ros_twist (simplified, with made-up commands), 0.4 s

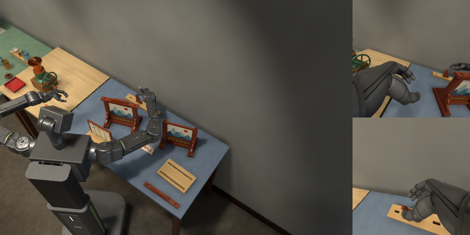R 689 -282 933, 25 75 -62, 85 -47 -23, 32, tips 13 17 105, 20 62 105, 6 61 105, -9 34 55, -18 33 50. L 483 150 1062, 5 -77 -64, -99 -10 4, 29, tips 13 -19 104, 20 -60 105, 5 -60 105, -8 -34 55, -18 -33 50. Base. Camera -660 -591 2523, 59 2 -81, 8 -100 4

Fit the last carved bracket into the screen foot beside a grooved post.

right_twist: {linear: {x: 0.003, y: 0.003, z: -0.016}, angular: {x: 0.00, y: 0.02, z: -0.01}}
right_gripper: {position: 0.031}
right_thumb: {thumb_x: 0.000, thumb_y: 0.000, thumb_z: 0.000}
right_index: {index_x: 0.000, index_y: 0.000, index_z: 0.000}
right_middle: {middle_x: 0.000, middle_y: 0.000, middle_z: 0.000}
right_ring: {ring_x: 0.000, ring_y: 0.000, ring_z: 0.000}
right_little: {little_x: 0.000, little_y: 0.000, little_z: 0.000}
left_twist: {linear: {x: 0.000, y: 0.000, z: 0.000}, angular: {x: 0.00, y: 0.00, z: 0.00}}
left_gripper: {position: 0.029}
left_thumb: {thumb_x: 0.000, thumb_y: 0.000, thumb_z: 0.000}
left_index: {index_x: 0.000, index_y: 0.000, index_z: 0.000}
left_middle: {middle_x: 0.000, middle_y: 0.000, middle_z: 0.000}
left_ring: {ring_x: 0.000, ring_y: 0.000, ring_z: 0.000}
left_little: {little_x: 0.000, little_y: 0.000, little_z: 0.000}
cmd_vel: {linear: {x: 0.000, y: 0.000}, angular: {z: 0.000}}
